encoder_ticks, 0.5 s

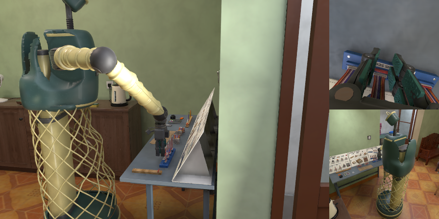R joints 96 51 44 107 80 49 -113, 634 -325 54, -1 0 -100, 16 99 0, 29. Torso joints 806. Base. Camera 745 -1822 675, -5 97 -24, 100 5 -2
3141,2633,2546,3270,2961,2611,765,29,806,0,0,2048

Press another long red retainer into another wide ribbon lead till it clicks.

3140,2626,2549,3254,2976,2610,751,20,806,0,0,2048
